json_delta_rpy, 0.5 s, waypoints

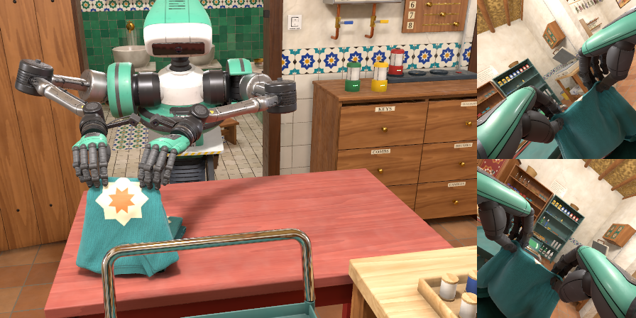R 695 -186 212, 57 10 -82, 82 4 57, 0, tips 16 46 121, 21 61 126, 4 61 126, -13 54 122, -27 56 109. L 718 -80 211, 47 -33 -82, -73 38 -57, 0, tips 18 -46 121, 22 -60 126, 4 -58 125, -12 -53 122, -28 -54 110. Base. Camera 1705 15 644, -93 10 -36, 12 99 -1

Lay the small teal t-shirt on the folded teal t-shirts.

{"right": {"position": {"x": -120.1, "y": 27.0, "z": -114.2}, "rotation": {"roll": -0.4, "pitch": -1.6, "yaw": 0.0}, "thumb": {"thumb_x": 2.8, "thumb_y": 19.7, "thumb_z": -10.1}, "index": {"index_x": -1.0, "index_y": -17.6, "index_z": -6.7}, "middle": {"middle_x": 0.1, "middle_y": -9.3, "middle_z": -4.9}, "ring": {"ring_x": 0.1, "ring_y": 0.2, "ring_z": -0.3}, "little": {"little_x": -0.3, "little_y": 0.4, "little_z": 0.0}}, "left": {"position": {"x": -120.4, "y": 26.6, "z": -114.0}, "rotation": {"roll": 0.0, "pitch": -1.6, "yaw": -0.4}, "thumb": {"thumb_x": 1.2, "thumb_y": -20.0, "thumb_z": -10.3}, "index": {"index_x": -1.8, "index_y": 18.0, "index_z": -7.3}, "middle": {"middle_x": 0.8, "middle_y": 6.9, "middle_z": -3.0}, "ring": {"ring_x": 0.0, "ring_y": 0.1, "ring_z": 0.0}}, "base": {"forward": -0.1, "left": 0.0, "turn_left": 0.0}}
